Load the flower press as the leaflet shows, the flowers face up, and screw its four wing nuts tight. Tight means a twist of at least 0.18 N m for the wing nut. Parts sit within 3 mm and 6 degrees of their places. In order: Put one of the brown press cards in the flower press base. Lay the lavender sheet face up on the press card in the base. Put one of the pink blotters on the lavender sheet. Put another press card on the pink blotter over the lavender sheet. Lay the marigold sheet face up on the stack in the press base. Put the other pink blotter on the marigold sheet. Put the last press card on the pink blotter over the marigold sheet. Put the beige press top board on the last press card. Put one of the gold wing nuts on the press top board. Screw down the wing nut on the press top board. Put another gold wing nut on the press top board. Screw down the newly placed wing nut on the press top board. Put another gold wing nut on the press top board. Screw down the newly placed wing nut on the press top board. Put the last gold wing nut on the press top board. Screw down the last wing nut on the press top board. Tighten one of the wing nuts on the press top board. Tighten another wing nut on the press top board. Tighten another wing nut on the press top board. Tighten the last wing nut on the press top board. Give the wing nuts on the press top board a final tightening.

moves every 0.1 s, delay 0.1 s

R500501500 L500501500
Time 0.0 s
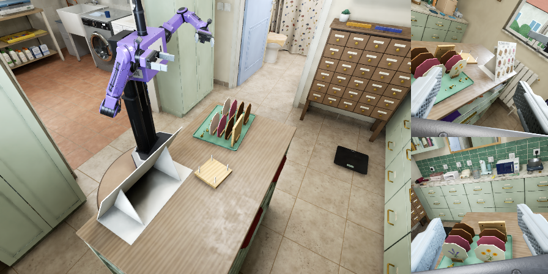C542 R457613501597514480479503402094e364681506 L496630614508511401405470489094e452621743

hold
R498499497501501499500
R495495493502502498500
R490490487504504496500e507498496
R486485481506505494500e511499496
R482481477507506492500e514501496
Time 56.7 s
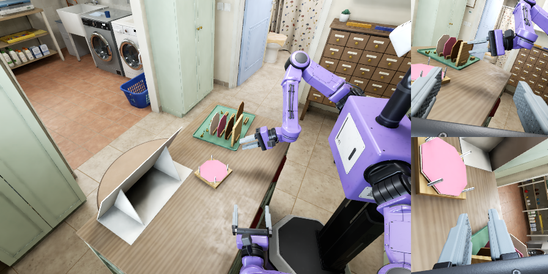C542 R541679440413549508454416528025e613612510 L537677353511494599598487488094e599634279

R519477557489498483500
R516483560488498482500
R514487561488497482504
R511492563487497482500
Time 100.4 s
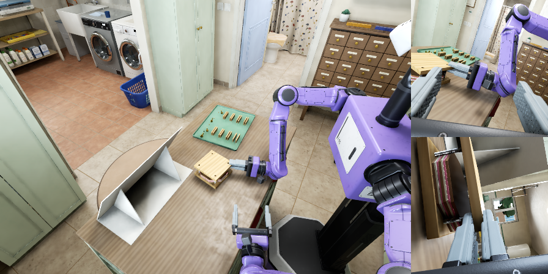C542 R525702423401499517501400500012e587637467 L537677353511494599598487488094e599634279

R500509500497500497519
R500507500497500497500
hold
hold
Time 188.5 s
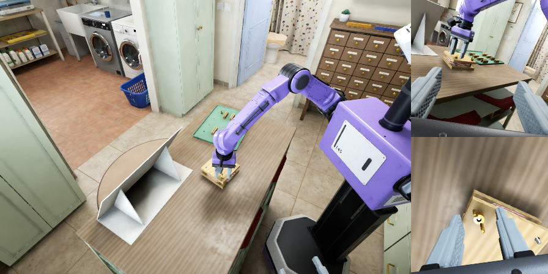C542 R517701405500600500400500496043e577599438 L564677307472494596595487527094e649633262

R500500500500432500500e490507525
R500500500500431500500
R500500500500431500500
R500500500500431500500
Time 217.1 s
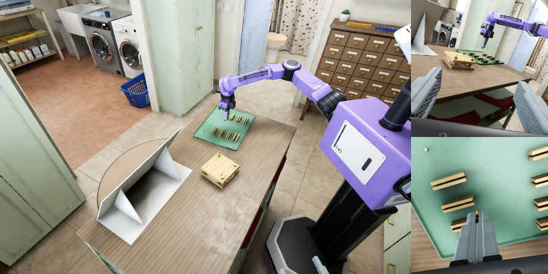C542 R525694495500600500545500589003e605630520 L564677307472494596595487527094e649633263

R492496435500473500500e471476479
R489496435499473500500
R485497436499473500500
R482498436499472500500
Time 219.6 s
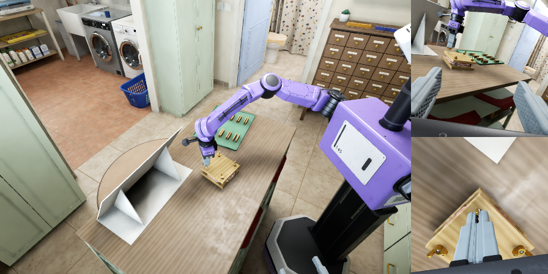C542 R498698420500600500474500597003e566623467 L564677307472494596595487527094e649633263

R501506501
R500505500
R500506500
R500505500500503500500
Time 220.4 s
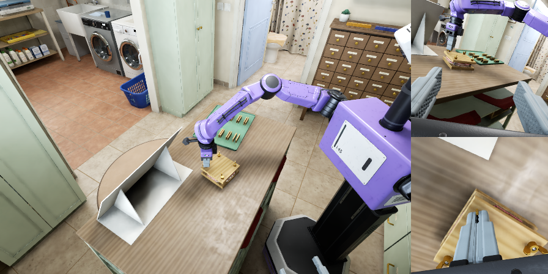C542 R499701420501600499505501600003e565624465 L564677307472494596595487527094e649633263

R500502499501568499500 L496499506500497503500
R500502499501569499500 L493498509499495504494
R499502499501569499500 L489497516499491507500
R499501499500569500500 L486497522499487510492
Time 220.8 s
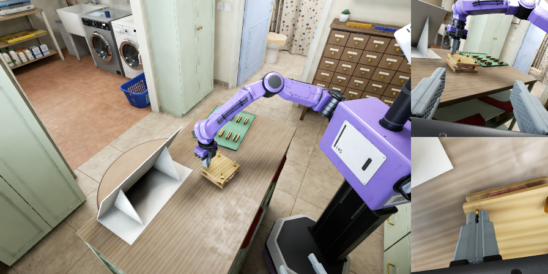C542 R498701420501600499577500564003e566620462 L563676310468493595595491531085e650634262

R499501499501568500500e502492488 L482497528498484512500
R499501500501568500500 L479497532497482512491
R499501500500568499500 L476497535497480512500
R499501500500568499500 L476498538496479511489
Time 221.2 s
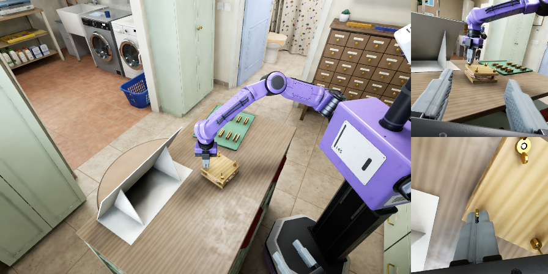C542 R498701420501600499597499477003e567615457 L555675321450489586586506551068e652635262

R499501500501568499500 L475500541494478509500
R499501500501568499500 L473502544492478506489
R499501501501568499500 L471505547491479502500
R499501501501568499500 L470509550489480498494
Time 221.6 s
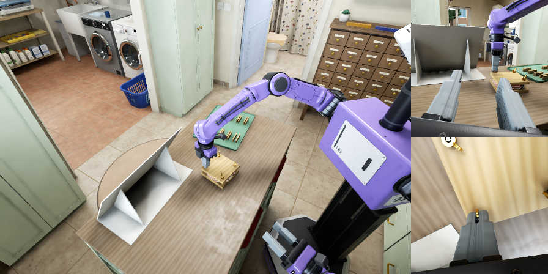C542 R498701420501600499558499418003e568613452 L547675334433489573571517568046e649636262

R499501501501567499500 L471513553488484493500
R499501501501566499500e504496487 L472516556487488489500
R500501501501566500500 L473518557487494485500
R500501501500567499500 L474520558488498483500
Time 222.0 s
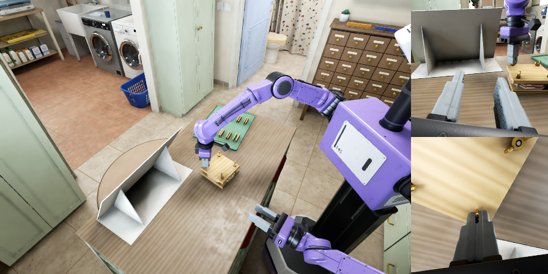C542 R498701420501600500471500404003e569611446 L536680355420507560560522577040e631637268

R500501501500568499500 L476522556489504482500
R500501501500568500500 L478523553491508482500
R500501501501568500500 L481520546493511484500
R500501501501568500500 L485516538496512486500
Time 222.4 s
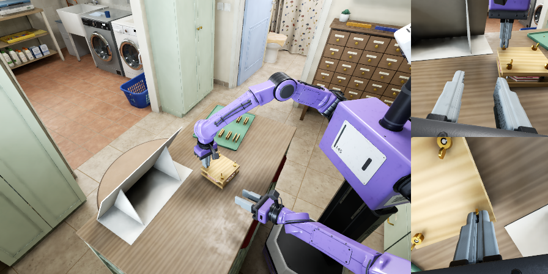C542 R498701420501600499415500447003e570610441 L529686371427527563568518571040e615630278

R501500501501568499500 L490512528498510490500
R501500500501565499540 L493509519499508493500
R501500500501547500500 L496505511500505496500
R500500500501525500500
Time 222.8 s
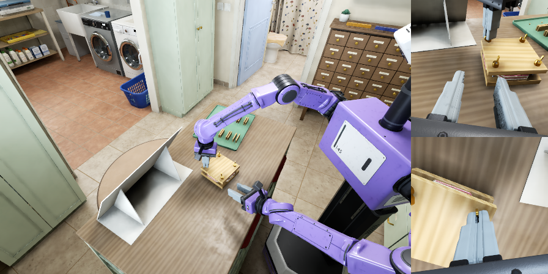C542 R498701421501600499403502525017e572610436 L525691381439537570578512562040e607630286

hold
R500500500500499500500
R500500500500479500500 L499501503500501500500
R500500500499456500500 L498502506500503499500
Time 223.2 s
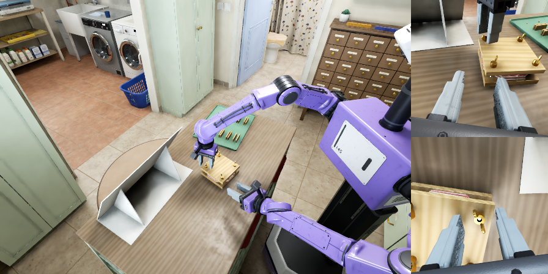C542 R498702421501600500405501532043e572610435 L525691382440537571579511561040e606633286

R499500500499438500500 L497505511501505498500
R499500500499432501500 L496507514501507496500
R499500500500431501500e495500519 L495508517501509496500
R500500500500431501500 L494507517502509496500
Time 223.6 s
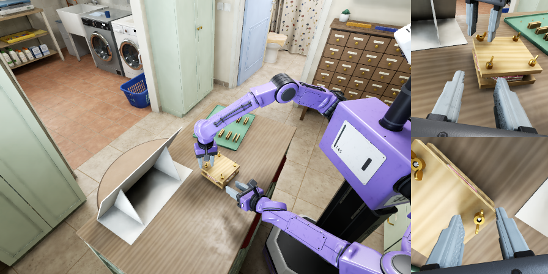C542 R498702421501600499406501467043e571610438 L524693386446538575583508556040e606638286

R500500500500431500500 L495507516502509496500
R500500500499431500500 L496507515503508497500
R500500499499431500500 L497505512502507498500
R500500499499431500500 L498504510503506498500
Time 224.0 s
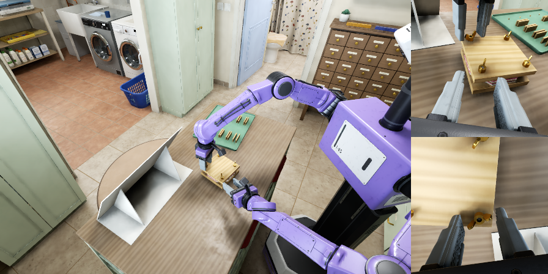C542 R498701420501600499472500404043e569611446 L522696392457539582589502546040e604654290

R501500499500431500500 L498502506502504499500
R501500500500431500500 L499502505502503499500
R501500500500431500500 L499501503501502500500
R500500500499431500500 L499501503
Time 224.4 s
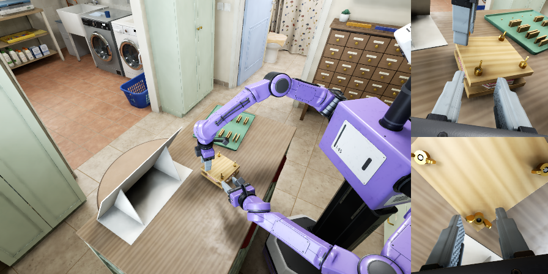C542 R498702420501600500552499415043e568613451 L521696394461537584591500542040e603658293

R500500500499431500500 L500501502500501500500
R500500499499431501500e497509517
R501500500499431501500 L500500500
R501500500499432501500
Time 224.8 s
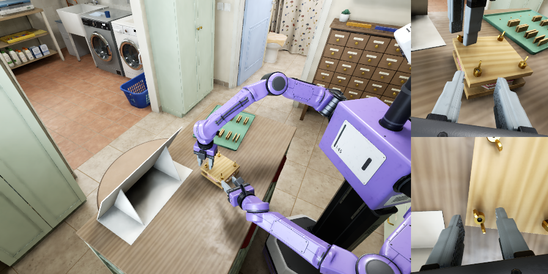C542 R498702420501600499598499482043e567616457 L521696394462537585591500541040e603658293

R501500500500432500500
R500500500500431501500
R500500500500431500500e498513513
R500500501499431500500
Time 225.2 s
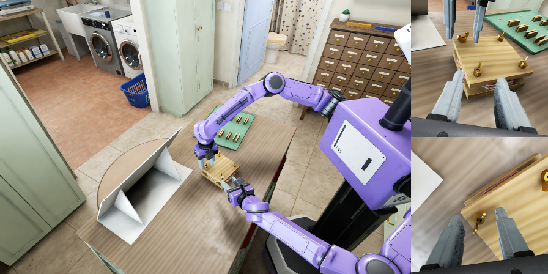C542 R498702420501600500585499552043e566618460 L521696394462537585591500541040e603658293

R501500501499431500500
R500500501499431501500
R500500500499431501500
R500500499499431501500
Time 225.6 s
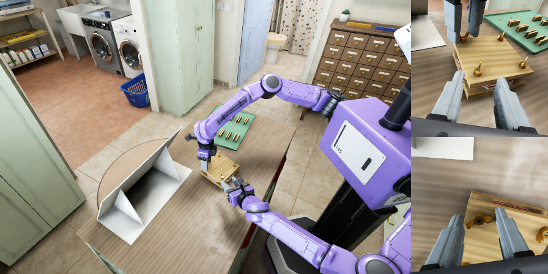C542 R498701420501600499508500600043e565623465 L521696394462537585591500541040e603658293

R500500499499431500500e499514508
R500500500499433500500
R500500500500446500500
R500500500500462501500
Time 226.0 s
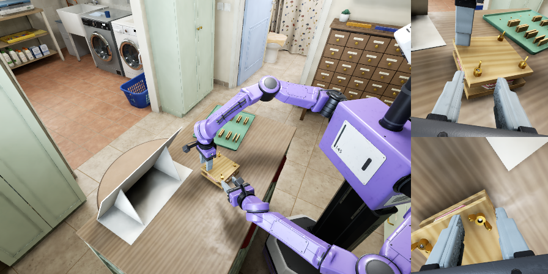C542 R498702420501600499440501580043e565627467 L521696394462537585591500541040e603658293

R500499500500475501500
R501500500500479500500
R501500499500480500500e499513505
R501501497499479499500e498532508
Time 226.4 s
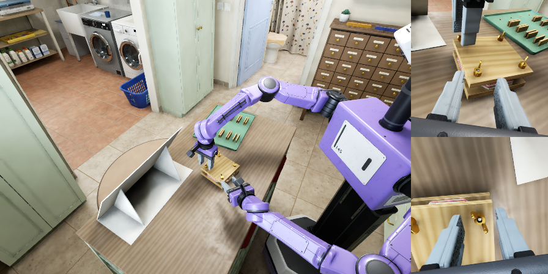C542 R498701420501600500417501556043e565628468 L521696394462537585591500541040e603658293

R500501499499482500500e499547512 Le500500500
R499500502500488500500
R499500504e501521504
hold
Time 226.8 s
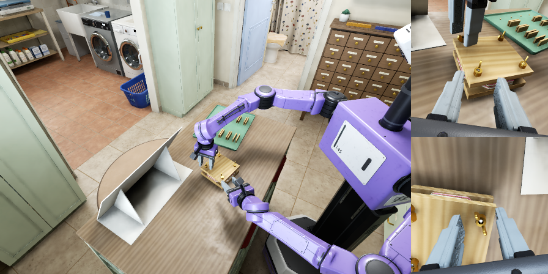C542 R498702420501600499407501538043e564640471 L521697394462537585591500541040e603658293

hold
hold
R500500500500500500460
R500500500500500500460
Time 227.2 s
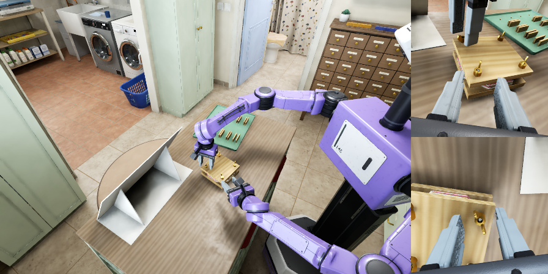C542 R498702420501600500407501538043e565642471 L521696394462537585591500541040e603658293

R500500500500500500462
hold
R500500500500506500500
R500500500500526500500
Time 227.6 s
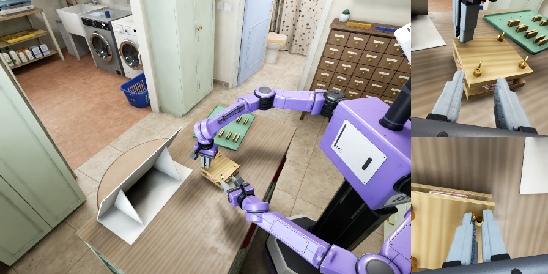C542 R498702420501600500408501539013e565642471 L521696394462537585591500541040e603658293

R500500500500548500500
R500500500500563500500e500492501
R500500500501568500500
R500500500501569500500
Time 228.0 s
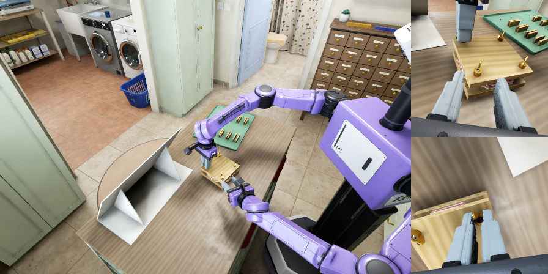C542 R498702420501600499450501587013e565639471 L521696394462537585591500541040e603658293

R500500500501569499500e500489497
R500500500501569499500
R500500500501569499500e500492497
R500500500501569499500
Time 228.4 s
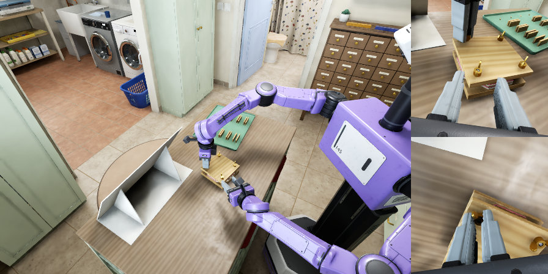C542 R498702420501600499521501598013e565636470 L521696394462537585591500541040e603658293

R500500500501569500500
R500500500501569499500e500489495
R500500500501569499500
R500500500501569499500
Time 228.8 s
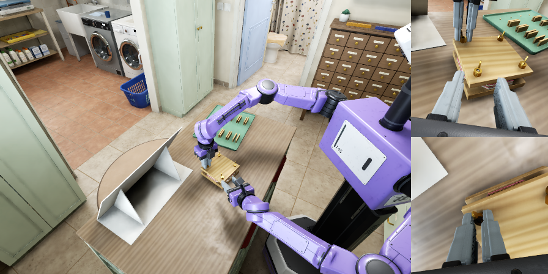C542 R498702420501600499591500541013e565631469 L521696394462537585591500541040e603658293

R500500500501569499500e501490495
R500499500501570499500
R500499500501569499500
R500499500501569499500e501488493
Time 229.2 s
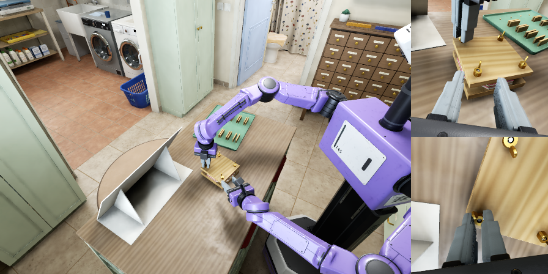C542 R498702420501600499591499459013e565627467 L521696394462537585591500541040e603658293

R500499500501569500500
R500499500501569500500
R500499500501569500500e501489492
R500499500501569499500
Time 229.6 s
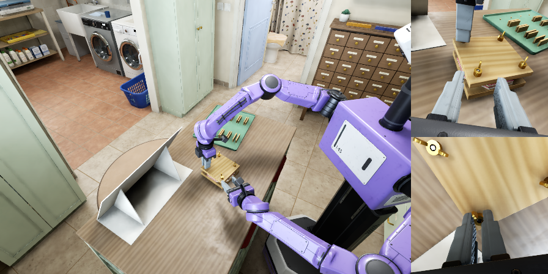C542 R498702420501600499531499405013e565623464 L521696394462537585591500541040e603658293

R500499500501569499500
R500499500501569499500e503489490
R500499500501569500500
R500499500501570500500
